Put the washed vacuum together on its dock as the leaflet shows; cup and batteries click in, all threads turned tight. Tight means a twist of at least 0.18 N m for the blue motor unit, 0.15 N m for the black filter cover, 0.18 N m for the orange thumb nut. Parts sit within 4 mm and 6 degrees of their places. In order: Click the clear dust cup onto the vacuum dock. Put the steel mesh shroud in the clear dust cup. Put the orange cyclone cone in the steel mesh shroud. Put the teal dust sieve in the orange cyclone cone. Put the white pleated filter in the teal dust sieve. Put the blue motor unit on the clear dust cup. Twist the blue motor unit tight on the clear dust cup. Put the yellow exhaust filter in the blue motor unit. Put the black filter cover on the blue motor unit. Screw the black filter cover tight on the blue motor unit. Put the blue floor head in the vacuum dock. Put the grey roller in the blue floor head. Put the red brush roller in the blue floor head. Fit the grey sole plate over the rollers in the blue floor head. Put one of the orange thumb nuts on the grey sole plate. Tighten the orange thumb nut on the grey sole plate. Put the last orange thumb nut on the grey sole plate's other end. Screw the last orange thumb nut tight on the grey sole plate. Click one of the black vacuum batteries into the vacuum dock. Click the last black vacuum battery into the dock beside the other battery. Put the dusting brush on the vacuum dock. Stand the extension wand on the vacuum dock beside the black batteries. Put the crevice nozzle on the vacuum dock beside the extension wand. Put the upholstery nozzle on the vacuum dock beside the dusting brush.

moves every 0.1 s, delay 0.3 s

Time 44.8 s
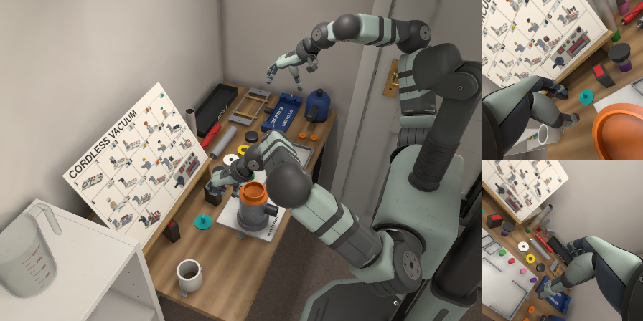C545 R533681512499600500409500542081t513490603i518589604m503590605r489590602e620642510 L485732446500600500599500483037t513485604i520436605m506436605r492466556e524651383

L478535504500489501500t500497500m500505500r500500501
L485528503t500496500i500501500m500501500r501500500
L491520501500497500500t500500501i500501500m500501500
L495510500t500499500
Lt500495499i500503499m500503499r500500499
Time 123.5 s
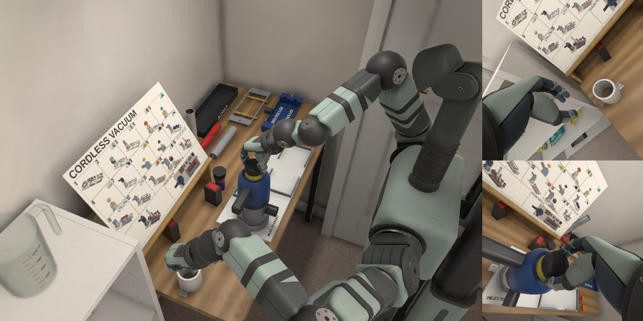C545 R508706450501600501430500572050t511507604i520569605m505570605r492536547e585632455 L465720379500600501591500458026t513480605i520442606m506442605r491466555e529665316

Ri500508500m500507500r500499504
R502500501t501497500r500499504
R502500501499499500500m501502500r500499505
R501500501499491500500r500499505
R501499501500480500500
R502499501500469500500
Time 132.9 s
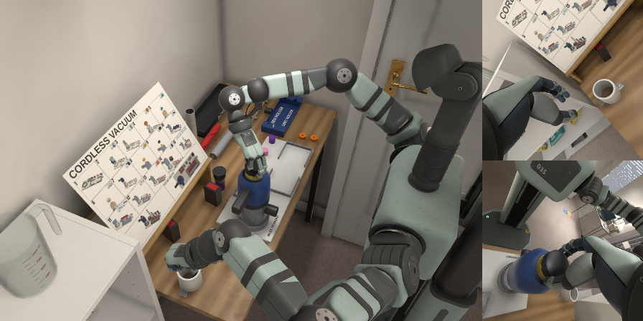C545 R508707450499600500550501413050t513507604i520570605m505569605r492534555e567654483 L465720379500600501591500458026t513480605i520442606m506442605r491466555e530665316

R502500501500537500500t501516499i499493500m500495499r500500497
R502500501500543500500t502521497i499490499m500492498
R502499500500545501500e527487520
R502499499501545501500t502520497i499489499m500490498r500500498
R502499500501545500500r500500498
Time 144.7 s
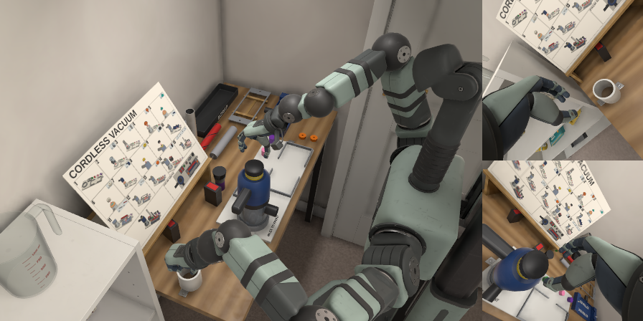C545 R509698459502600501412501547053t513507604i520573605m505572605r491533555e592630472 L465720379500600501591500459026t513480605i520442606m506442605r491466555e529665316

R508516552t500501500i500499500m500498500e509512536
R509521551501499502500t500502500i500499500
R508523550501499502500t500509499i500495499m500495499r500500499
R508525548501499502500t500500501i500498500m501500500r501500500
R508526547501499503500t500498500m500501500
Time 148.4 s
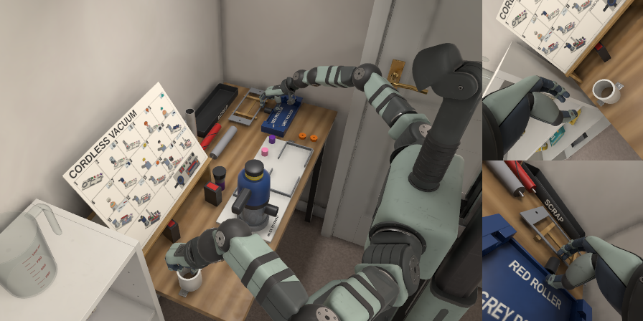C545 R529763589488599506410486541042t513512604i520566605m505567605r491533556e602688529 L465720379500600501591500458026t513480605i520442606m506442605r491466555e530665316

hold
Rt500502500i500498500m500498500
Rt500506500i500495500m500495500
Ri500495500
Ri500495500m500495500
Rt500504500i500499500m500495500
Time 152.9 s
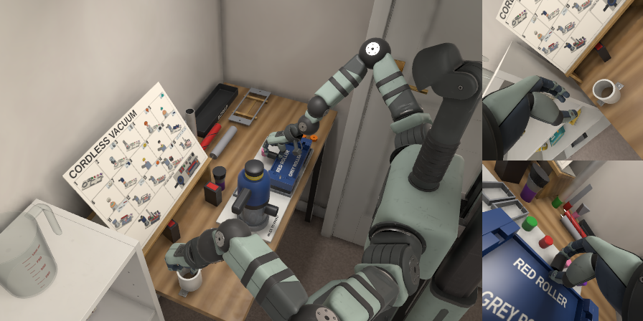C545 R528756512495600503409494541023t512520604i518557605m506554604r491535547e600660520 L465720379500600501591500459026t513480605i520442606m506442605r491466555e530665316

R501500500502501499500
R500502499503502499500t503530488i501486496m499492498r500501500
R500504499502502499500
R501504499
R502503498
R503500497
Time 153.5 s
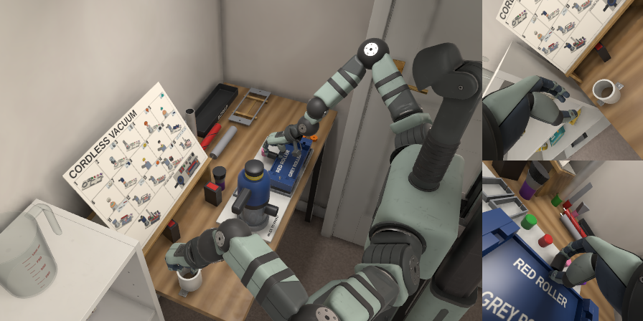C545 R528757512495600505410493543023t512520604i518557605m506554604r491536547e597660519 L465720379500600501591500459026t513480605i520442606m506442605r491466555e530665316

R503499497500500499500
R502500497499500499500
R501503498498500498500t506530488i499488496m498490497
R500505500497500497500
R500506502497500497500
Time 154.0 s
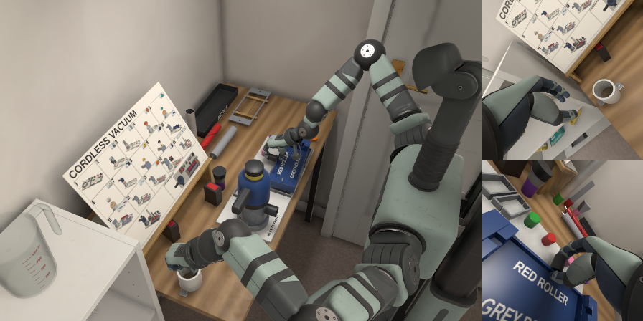C545 R528759511496600506410494544023t510520604i520557605m507555604r491536547e595661518 L465720379500600501591500458026t513480605i520442606m506442605r491466555e530665316

R500507502497500497500
R501508503
R501509503499500498500t507530488m498492498
hold
Rt505529489i499487496m498490497
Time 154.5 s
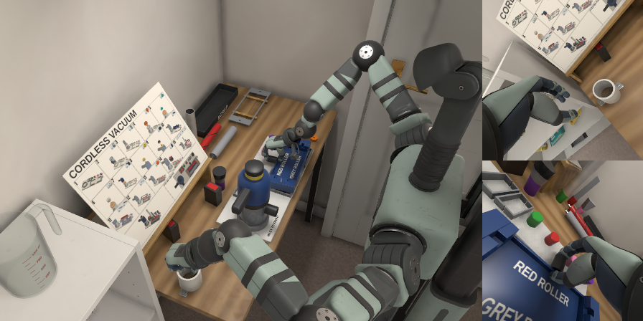C545 R528761511500600502410499544023t510520604i519557605m506554603r491536547e594662518 L465720379500600501591500458026t513480605i520442606m506442605r491466555e529665316

hold
hold
R503503502
R503498501
R502493501
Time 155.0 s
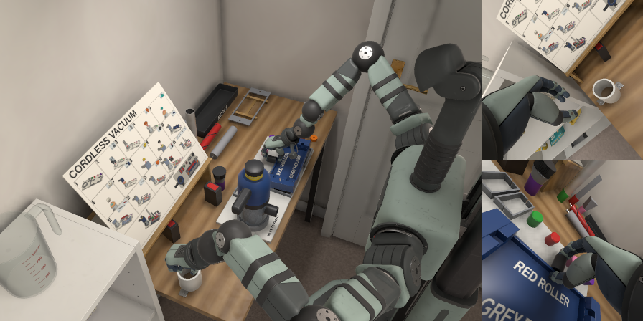C545 R527761511501600501410500543023t510519604i518556604m506554603r491536547e594662518 L465720379500600501591500458026t513480605i520442606m506442605r491466555e529665316

R501489499
R501490498
hold
hold
hold
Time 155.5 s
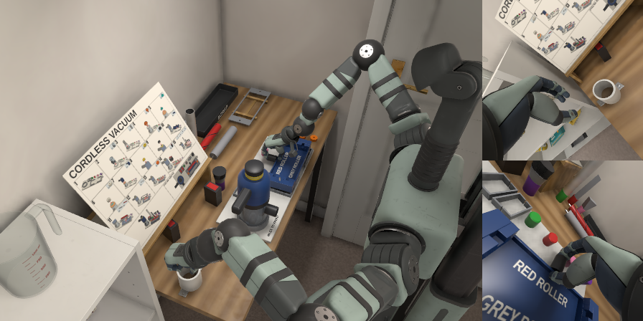C545 R527759511501600501410501543023t511519604i518556605m506553603r491536547e595660518 L465721379500600500591500458026t513480605i520442606m506442605r491466555e529665316

R501497501500501503500
R501496501501503507500
R501500500
R501504500500501502500
R502503501
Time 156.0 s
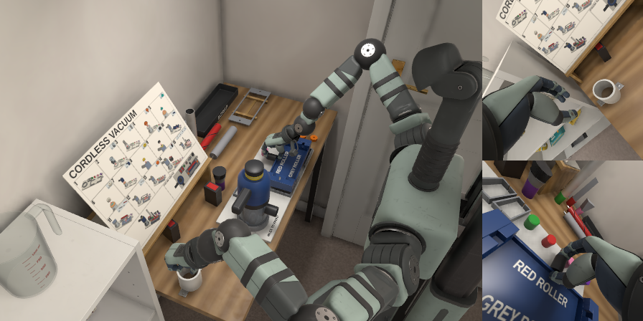C545 R527758511499600501410499544023t511519604i518556605m506553603r491536547e596660518 L465721379500600501591500459026t513480605i520442606m506442605r491466555e530665316

R504500501
R505499501500500499500
R504500501500500498500
R502503500499500497500
R501506500499500496500
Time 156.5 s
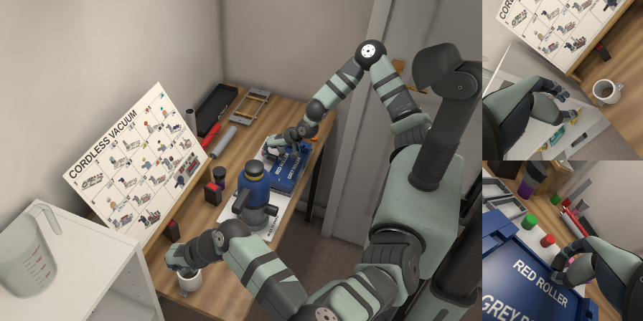C545 R528759512494600502412493546023t511519604i518556605m506553603r491536547e597661519 L465720379500600501591500459026t513480605i520442606m506442605r491466555e530665316

R500507500500500495500t503529490m499490496
R499506500500500495500
R499505500
R499503499
R500501499500500499500
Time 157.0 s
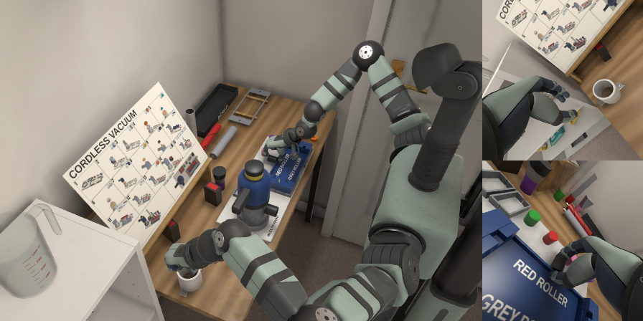C545 R528762512499600502411498546023t511519604i518557605m506553603r491536547e594662518 L465720379500600501591500459026t513480605i520442606m506442605r491466555e530665316

R501499500
hold
hold
R501500500t502522493i500489497m499493497
Rt501508498i500496499m500497499
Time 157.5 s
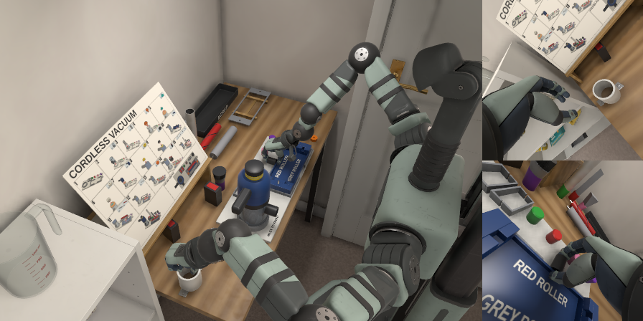C545 R527764511501600502411500546023t510519604i518557605m506553603r491536547e592663517 L465720379500600501591500458026t513480605i520442606m506442605r491466555e530665316

Rt500499500i500501500m500501500
hold
Ri500502500m500501500
Rt500500499i500502500m500501500
Rt500498499i500504500m500503500
Rt501494500i501509501m499509501r500499502
Rt502492501i502514501m499515502r500498505
Rt502495500i503514500m499516501r500498505
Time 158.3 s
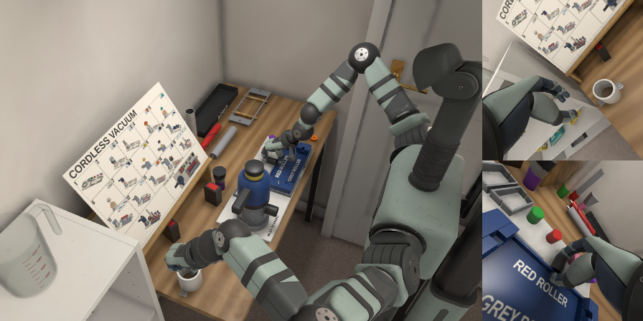C545 R527764511502600502411501546027t510517604i518558604m506555603r491536547e592663517 L465720379500600501591500459026t513480605i520442606m506442605r491466555e529665316

Rt501498500i502505500m499509501r500498505
Ri501498500m500501500r500499504
R501498500t501499500r500500503
R501491500e506498502
R501483500
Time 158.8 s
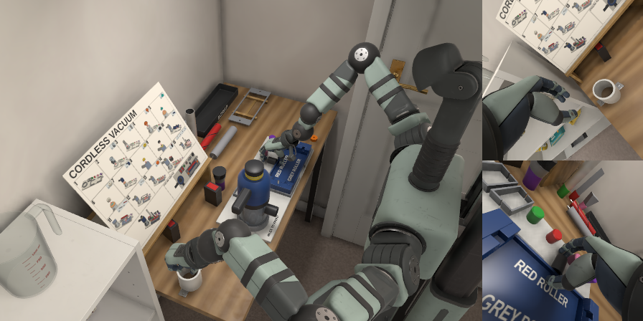C545 R527764512502600502411501546049t512510604i520573605m505571605r491534553e592663517 L465720379500600501591500458026t513480605i520442606m506442605r491466555e529665316

R501480500
R501481500
R501488500
hold
hold
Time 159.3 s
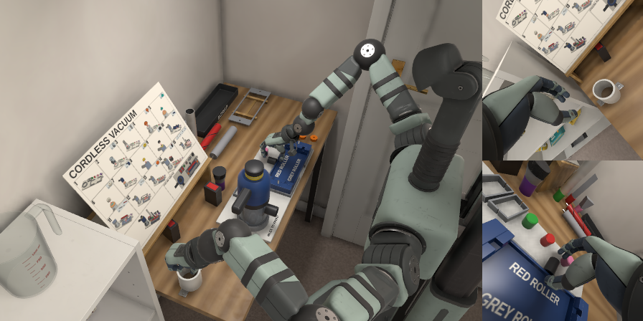C545 R527757512502600501411501546047t513509604i520569605m505569605r491534555e595660517 L465720379500600501591500459026t513480605i520442606m506442605r491466555e530665316

hold
hold
R493493503t500502500i500499500m500499500
R484487508t500505500i499498500m500498500
R473484514t500514499i499493499m500494499r500500499
R464485519500499501500t500503500i500498500m500499500r500500501
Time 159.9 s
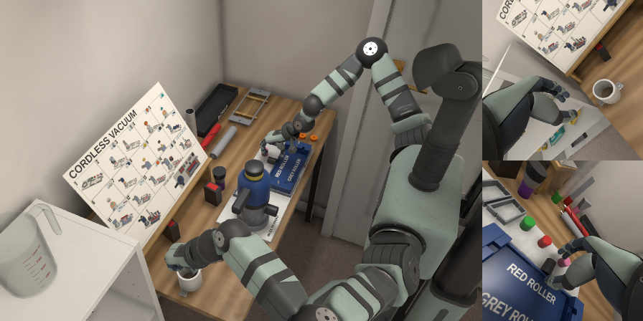C545 R527755512502600502411501546047t513509604i520569605m505569605r491534555e596658517 L465720379500600501591500458026t513480605i520442606m506442605r491466555e530665316

R458491525t500497500i500501500
R456498529r500500501
R455505531500499501500
R456509531499499502500
R460511530
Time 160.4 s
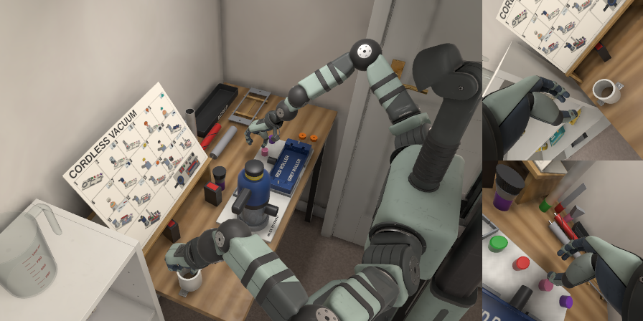C545 R511748520501600502411500545038t513516604i520566605m505566605r491534555e589658513 L465720379500600501591500459026t513480605i520442606m506442605r491466555e530665316

R464513528
R472514522
R482513514
R492507507
hold
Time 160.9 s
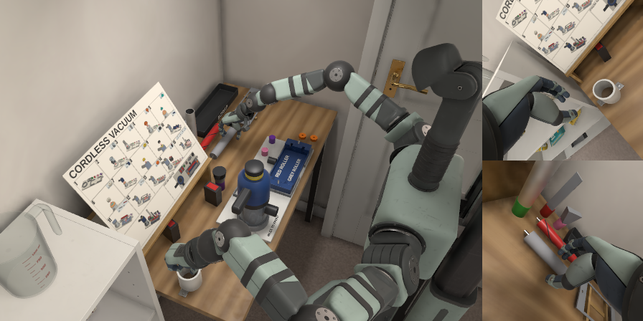C545 R490753535501600500410500544043t513512604i520567605m505567605r491534556e572675508 L465720379500600501591500459026t513480605i520442606m506442605r491466555e530665316

R502498501
R502499501500500501500
hold
hold
R502506500t500501500i500498500m500499500
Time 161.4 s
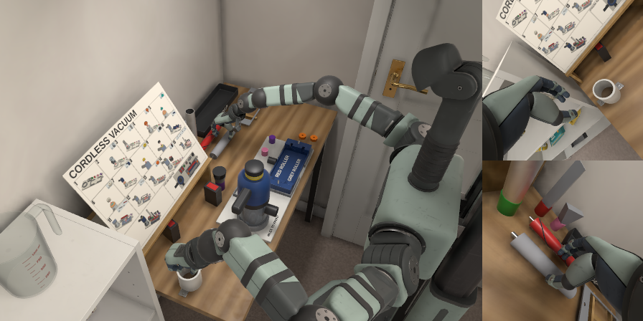C545 R483757540500600501410500544043t513512604i520567605m505567605r491534556e567683505 L465720379500600501591500458026t513480605i520442606m506442605r491466555e530665316

R503512499t500504500
R503516500t500509500i500496500m500497500r500500498
R502515500t500501500i501500500m500500501r501500500
R501509499m500499500r501500500
Ri500501500r500500501
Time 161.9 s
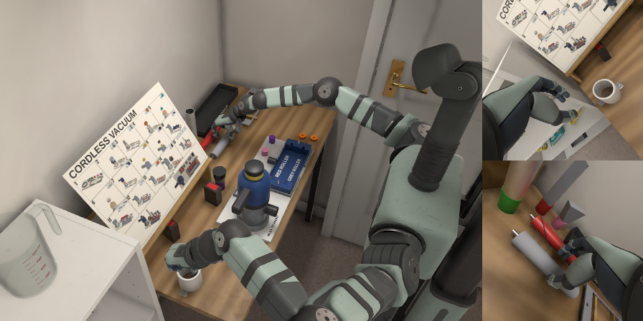C545 R483760540499600501410499544041t513512604i520566605m505567605r491534556e567684505 L465720379500600501591500459026t513480605i520442606m506442605r491466555e530665316

hold
Rt500501500i500498500m500499500
Rt500504500i500495500m500496500
hold
Rt500504500i500495500m500496500
R502499500t500504500i500495500m500496500
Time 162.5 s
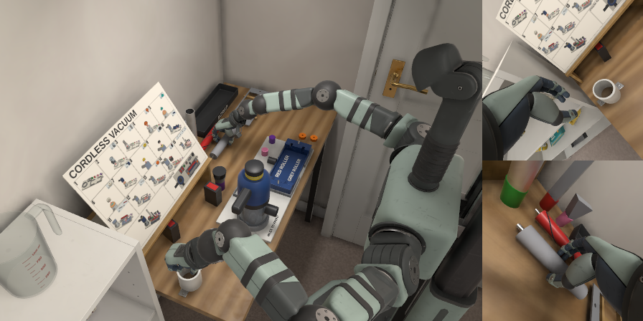C545 R483765540499600501410499544039t513514604i520565605m505565605r492534556e566687505 L465720379500600501591500458026t513480605i520442606m506442605r491466555e530665316

Ri500495500m500496500
Rt500499500i499500500m500496500
Rt500501500i500499500m500499500
Rt500507499i499497499m500499499r500500499
Rt501512498i500494499m500497499r500500497
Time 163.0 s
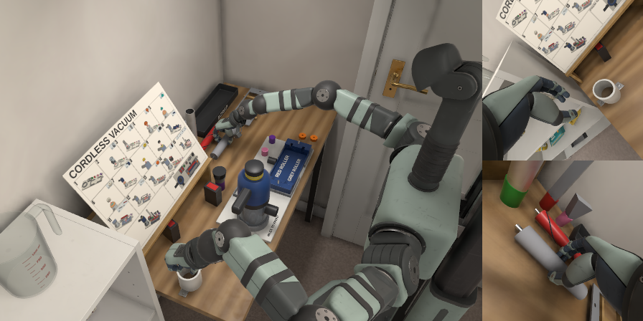C545 R483765540499600501410499544029t513518604i520559606m505560605r492534556e566687505 L465720379500600501591500459026t513480605i520442606m506442605r491466555e530665316

Rt501512498
Ri499493499m500495499
Rm500494498r500500498
Ri499493498r500500498
Rt501511497r500500498
hold
Rr500500498
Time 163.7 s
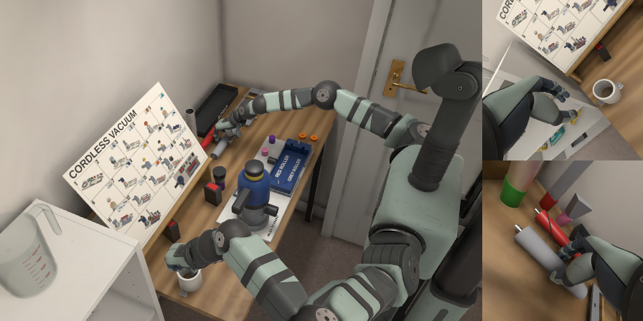C545 R483765540499600501410499544027t513519604i520558606m506559605r492534552e566687505 L465720379500600501591500458026t513480605i520442606m506442605r491466555e530665316

hold
hold
Rt501512498m499496499r500501498
hold
hold
R506489497
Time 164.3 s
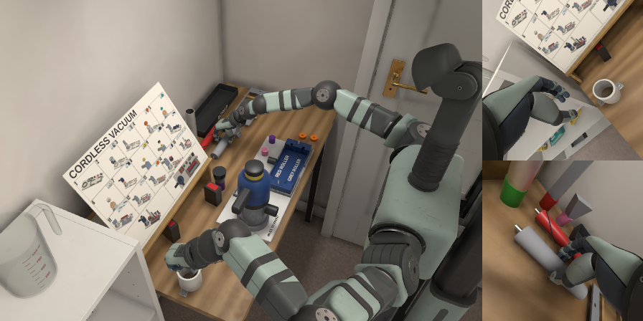C545 R483765540499600501410499544026t513519604i520558605m506558605r492534549e566687505 L465720379500600501591500458026t513480605i520442606m506442605r491466555e530665316

R513480493m500495499r500501499
R525477486
R536479478500499500500e529463516
R543482473e535466517
R546485471
R547486471
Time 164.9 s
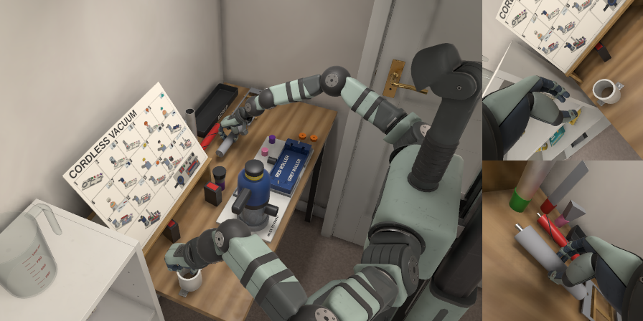C545 R490757536499600501410499544026t513519604i520558605m505558605r492536547e572677509 L465721379500600501591500458026t513480605i520442606m506442605r491466555e530665316

R547486471500499499500
R548487471
R548488472499499500500
R549491472499499500500e534489506
R550496473e531493505
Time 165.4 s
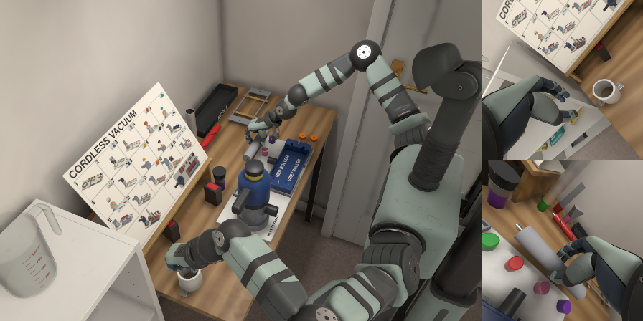C545 R515749520499600501410498543026t513519604i520558605m505558605r492536547e592660516 L465720379500600501591500458026t513480605i520442606m506442605r491466555e530665316

R547505476500499499500e523499505
R541514480
R529519486
R518518492
R509511496
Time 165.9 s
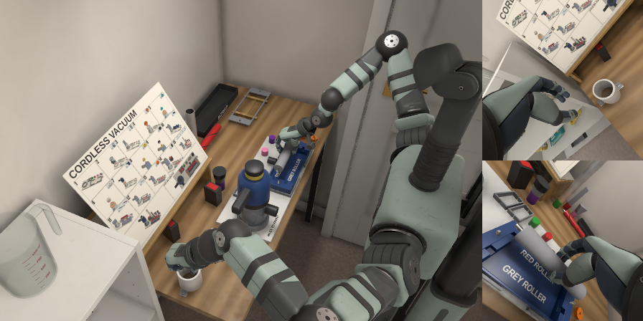C545 R538747507499600501409498542026t513519604i520558605m505558605r492536547e610654519 L465720379500600501591500458026t513480605i520442606m506442605r491466555e530665316

hold
R501500499
hold
hold
R499500500501501499500
R498500500502501499500
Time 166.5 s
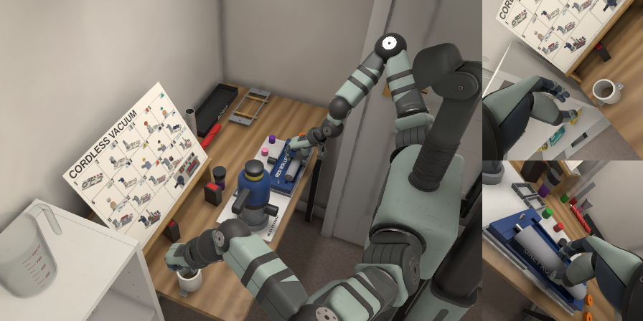C545 R547755503499600501409499542026t513519604i520558605m505558605r492536547e611658521 L465720379500600501591500458026t513480605i520442606m506442605r491466555e529665316

R498501500
R500501500
R501503500
R502505500
R501506500
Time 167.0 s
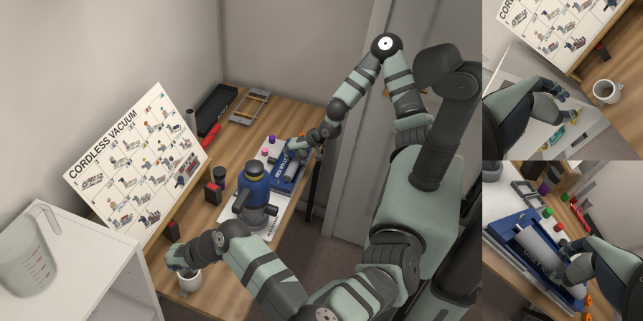C545 R546755503500600502409499542026t513519604i520558605m505558605r492536547e607657520 L465721379500600501591500459026t513480605i520442606m506442605r491466555e529665316

R500507500
R501509500
R501508500
R501504500
hold
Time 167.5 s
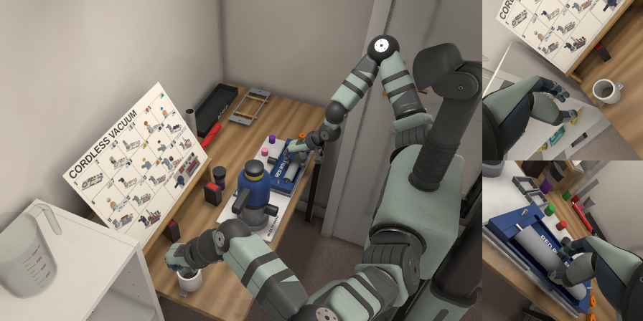C545 R546759503500600502409499542026t513519604i520558605m505558605r492536547e606659521 L465720379500600501591500458026t513480605i520442606m506442605r491466555e529665316

hold
Rt501506499i500497500m500497499
R501500500t500499500i500499500m500499500
Ri500501500m500501500
hold
Rt500499500i500501500m500502500
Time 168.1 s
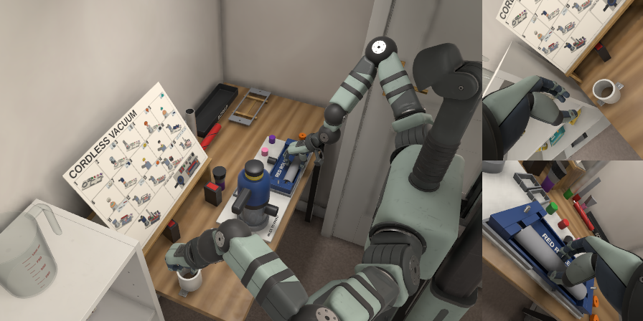C545 R546760503500600503409499542027t513519604i520558605m505558605r492536547e604660521 L465720379500600501591500458026t513480605i520442606m506442605r491466555e529665316

Ri500502500m500502500
R501500500t500498500i500503500m500503500
Ri500502500m500502500
Rt500499500i500502500r500499504
Rr500498505
R501495500t500498500i500503500m500502500r500498506
